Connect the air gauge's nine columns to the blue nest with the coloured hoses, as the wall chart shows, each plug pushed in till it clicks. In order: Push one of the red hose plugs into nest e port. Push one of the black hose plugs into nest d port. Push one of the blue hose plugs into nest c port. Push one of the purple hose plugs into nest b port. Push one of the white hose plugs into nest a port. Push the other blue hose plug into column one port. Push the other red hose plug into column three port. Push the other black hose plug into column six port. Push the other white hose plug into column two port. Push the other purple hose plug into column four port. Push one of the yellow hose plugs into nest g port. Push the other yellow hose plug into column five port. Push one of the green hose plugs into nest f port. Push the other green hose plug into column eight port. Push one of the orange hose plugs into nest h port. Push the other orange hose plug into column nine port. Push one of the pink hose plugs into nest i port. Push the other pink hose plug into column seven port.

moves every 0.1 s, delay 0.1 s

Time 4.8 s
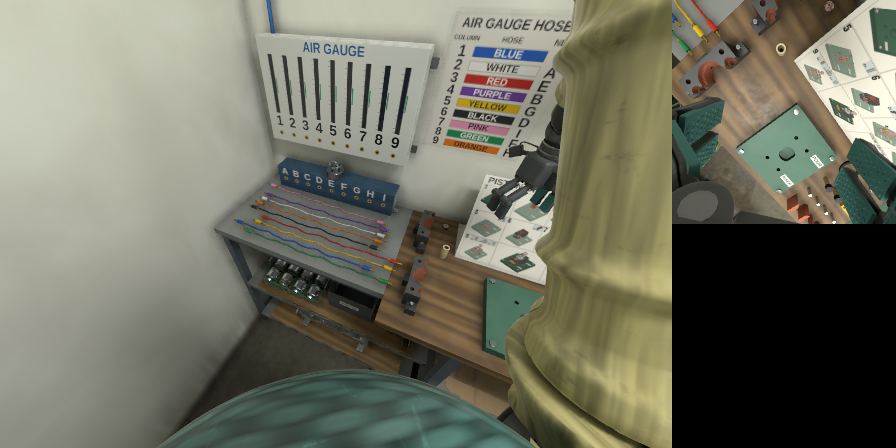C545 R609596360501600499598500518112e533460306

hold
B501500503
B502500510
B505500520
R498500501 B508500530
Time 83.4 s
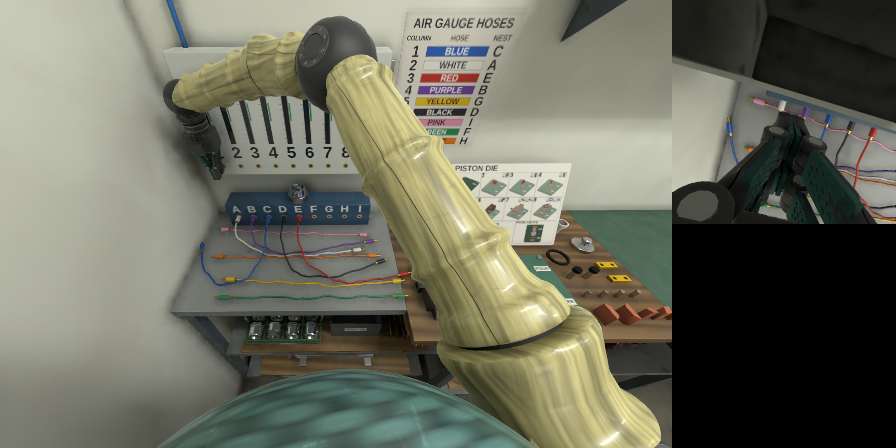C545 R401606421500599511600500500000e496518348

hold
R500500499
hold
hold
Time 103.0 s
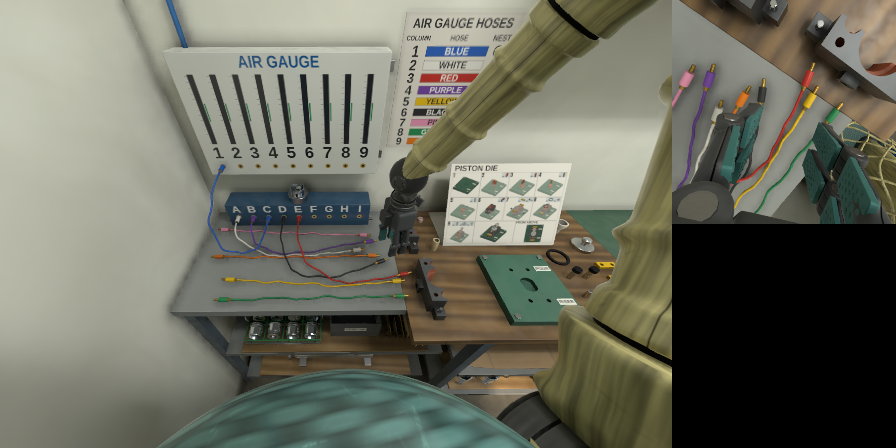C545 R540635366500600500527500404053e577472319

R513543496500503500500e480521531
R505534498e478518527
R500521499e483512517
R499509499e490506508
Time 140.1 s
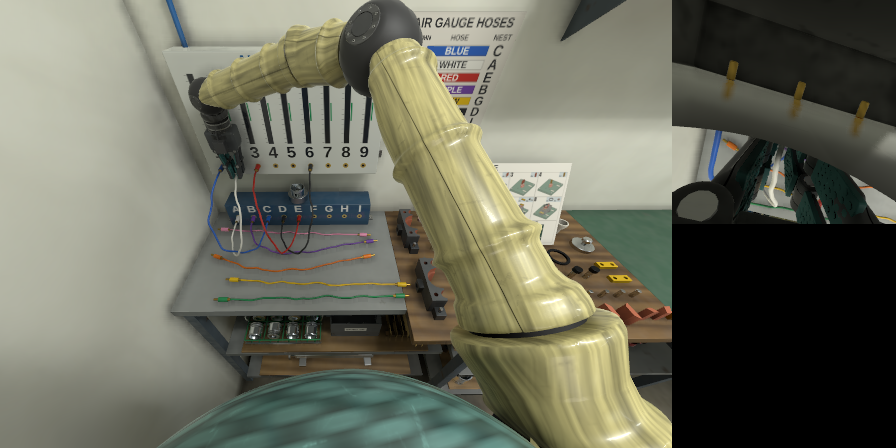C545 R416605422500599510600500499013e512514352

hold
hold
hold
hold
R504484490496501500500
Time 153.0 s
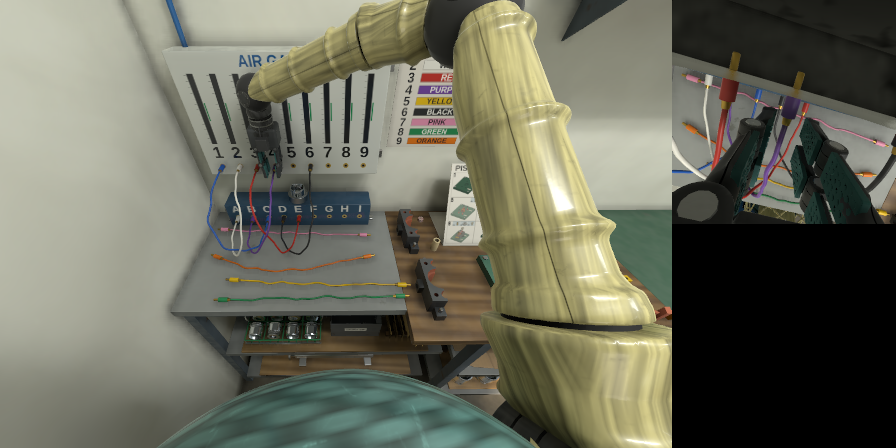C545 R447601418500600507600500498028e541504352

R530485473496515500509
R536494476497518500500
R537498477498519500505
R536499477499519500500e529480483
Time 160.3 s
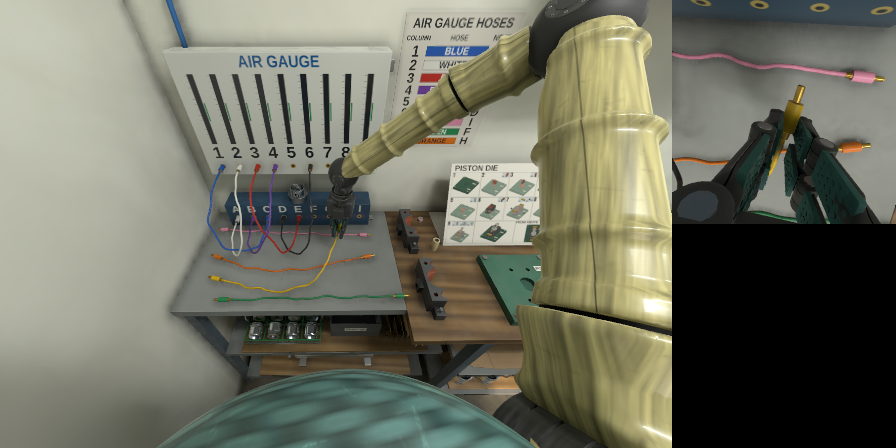C545 R499649396495600501598505480013e578508351

R485513524501488500500e492524515
R491522521500493500500
R495522515
R498516509
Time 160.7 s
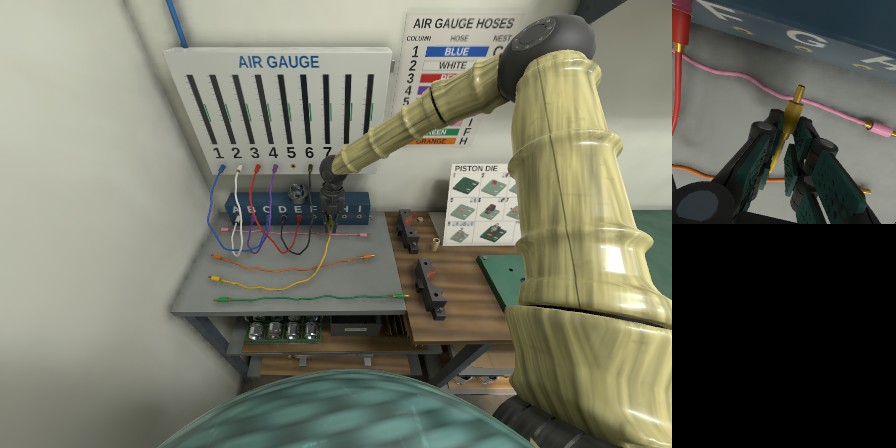C545 R492654406495600500600505499013e575519358

R500508504501500500500
hold
hold
hold
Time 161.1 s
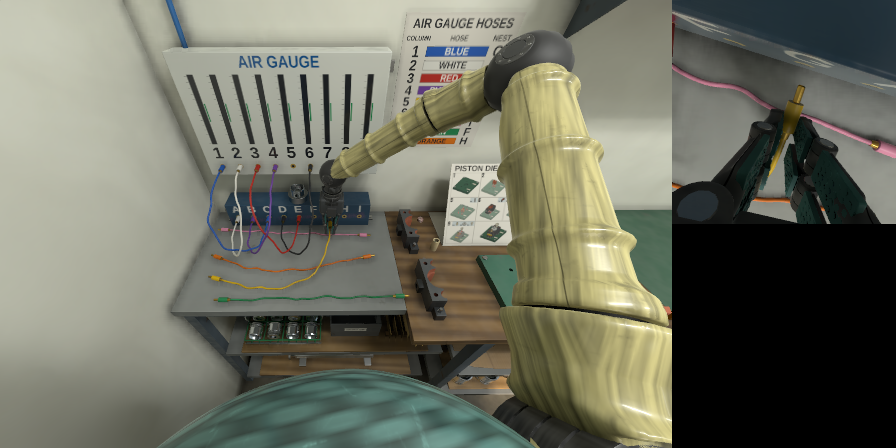C545 R492658408494600500600506500013e573522360

R498500504
R496499507
R497499508
R499500507
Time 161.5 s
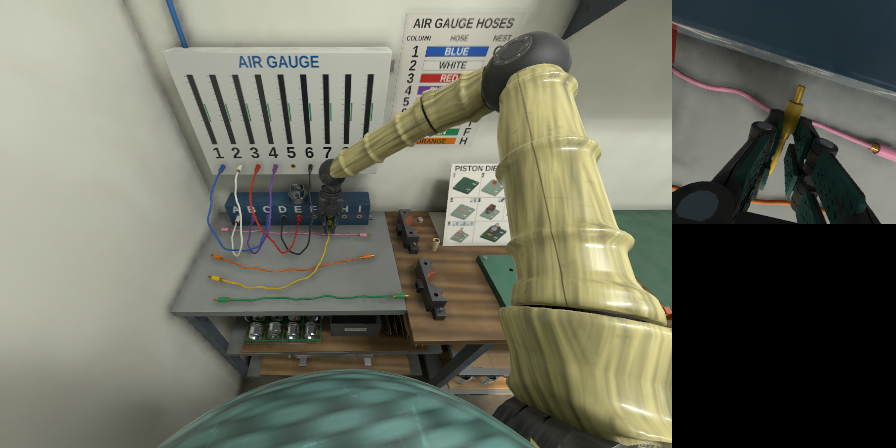C545 R491658410494600500600506500013e572523360

R500501506
R500502506
R499502506e501506502
R499500505
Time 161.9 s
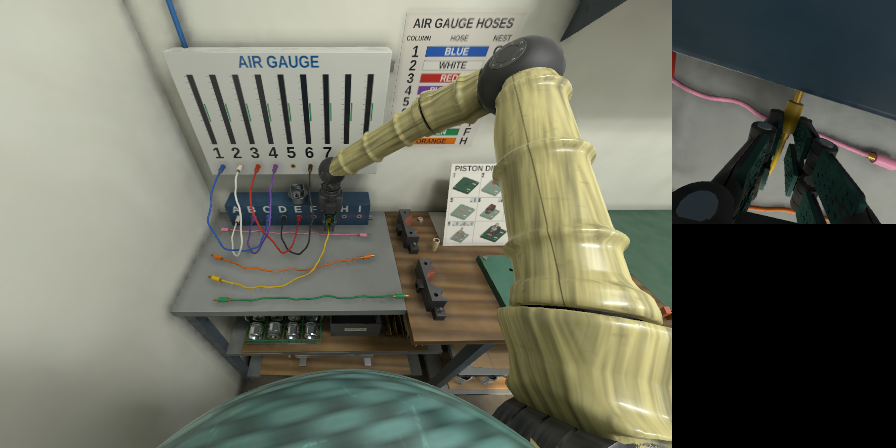C545 R491659413494600500600506500013e571524361

hold
hold
R500500502
hold
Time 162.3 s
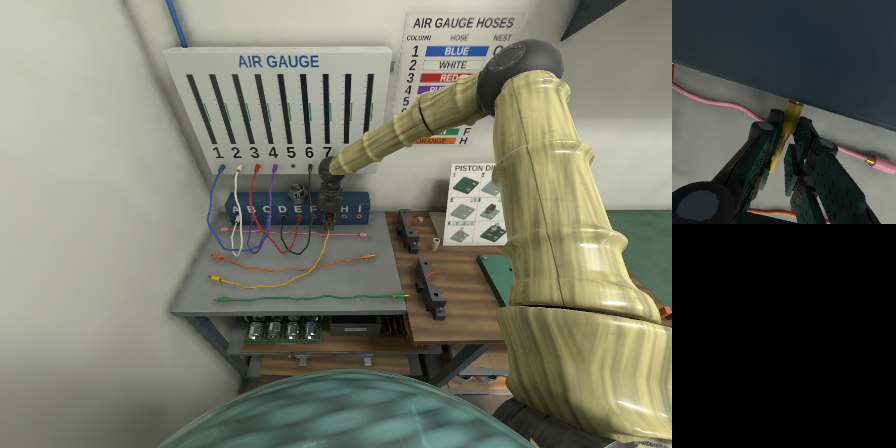C545 R491659414494600500600506500013e572525361

R499500503
R500499507
R500498511
R500499513
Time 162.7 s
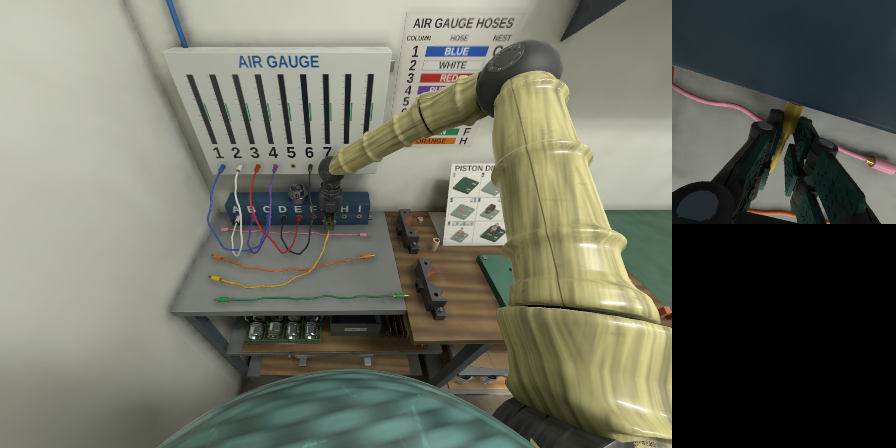C545 R491659415495600500600505500013e572526362

R500499513
R499499513
R499499511
R500499505
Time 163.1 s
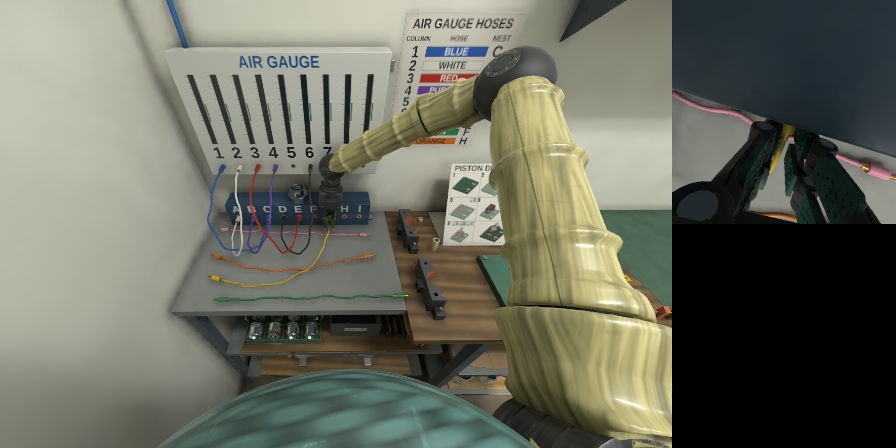C545 R491659417495600498600505500013e571528363

R500499503
R500499502
hold
hold
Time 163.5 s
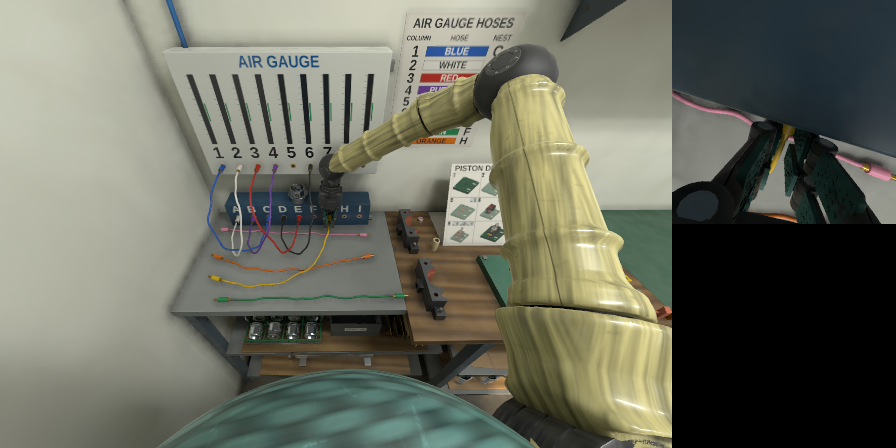C545 R491659417494600499600506500013e571527362

R499499500
R500499498502500500514
hold
hold
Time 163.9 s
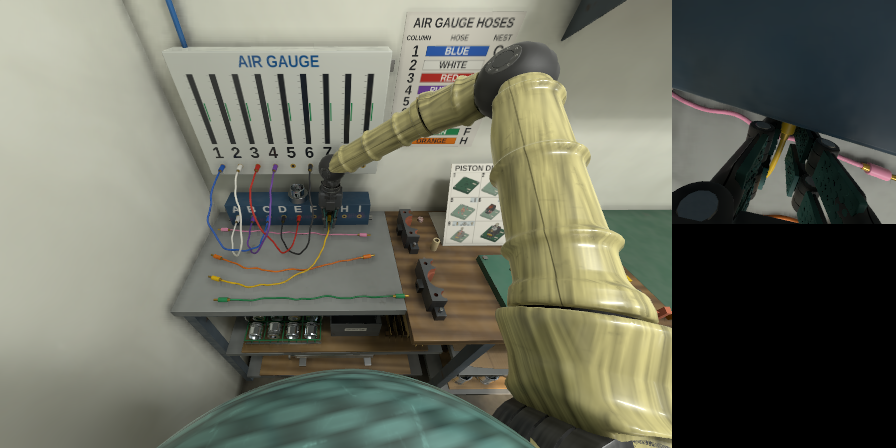C545 R491659416495600500600505500023e571526361

R499499499
hold
hold
hold
R501484488e509490494
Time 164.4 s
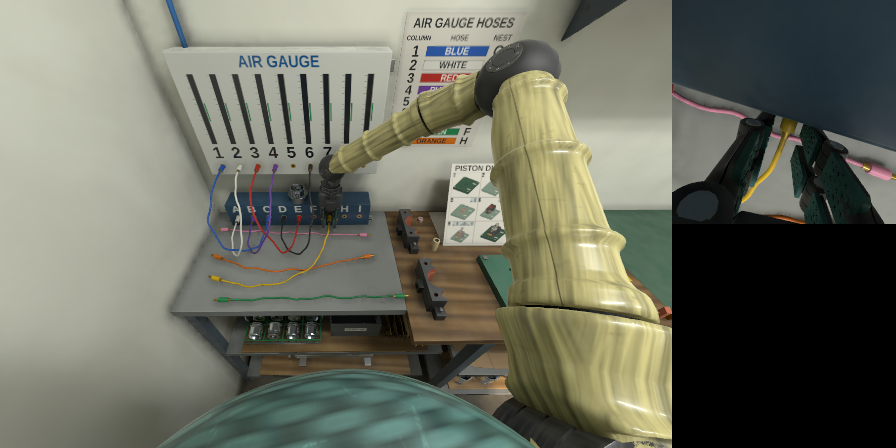C545 R491658416494600500600506500027e571525361

R501471476499499500505
R501471464500497500500
R499482454500495500506e508475486
R497491450499494499500e506479488
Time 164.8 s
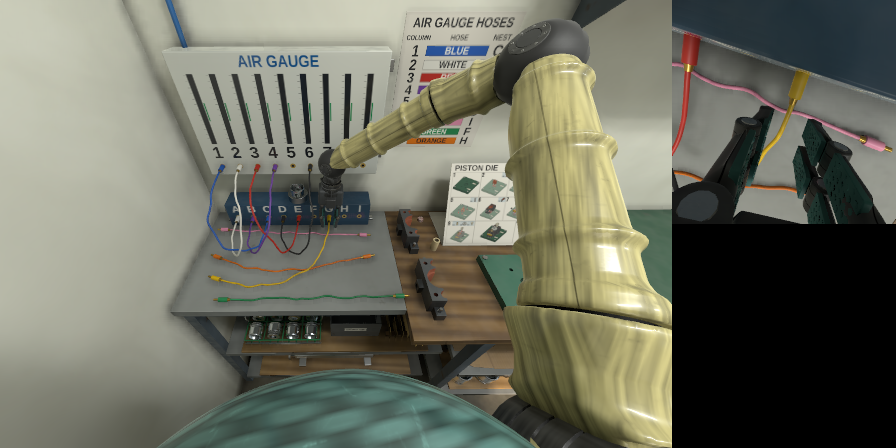C545 R491650407494600500600506502032e575517357

R497496448499493499504e502481489
R498497447499492499500e500481490
R498497445499492500505e498482490
R497497446499493500500e496482490
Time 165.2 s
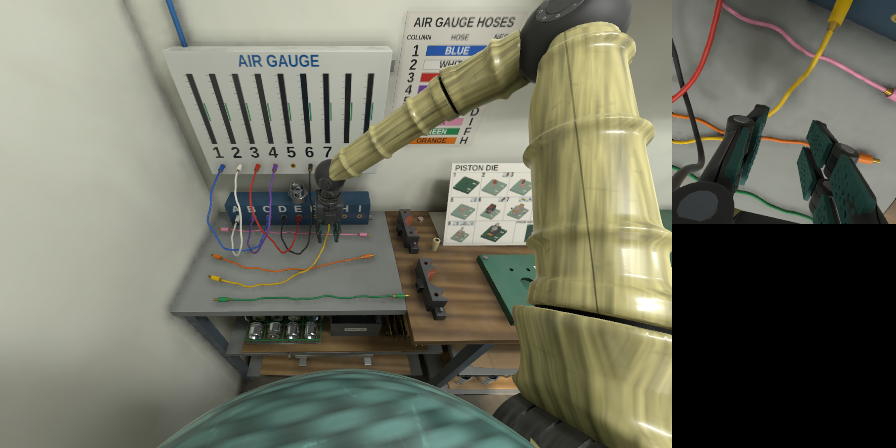C545 R490647385495600500599505512042e576508352

R497498447499493499504e492483491
R492497448500491499500e487484492
R486498450500490499503e481487495
R475500456499487499500
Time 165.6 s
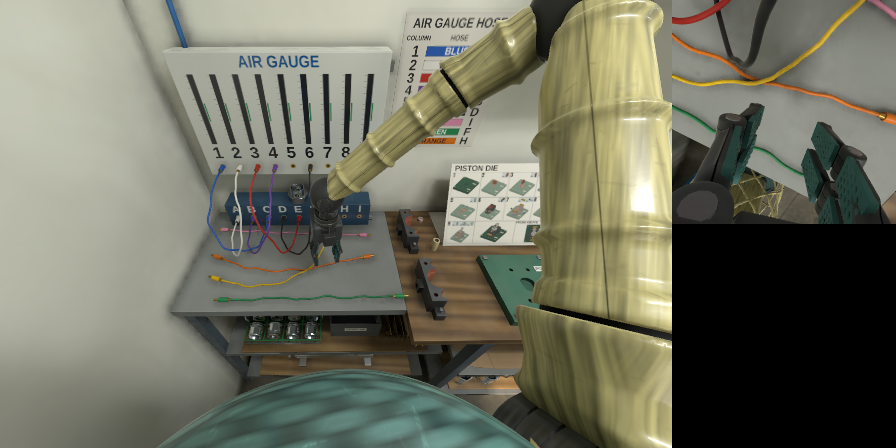C545 R488645363495600499597505523051e572500347

R464501467499485499500
R454502480499483499500e459507509
R448503490500483499500e459514513
R447504497500483500500e460518513
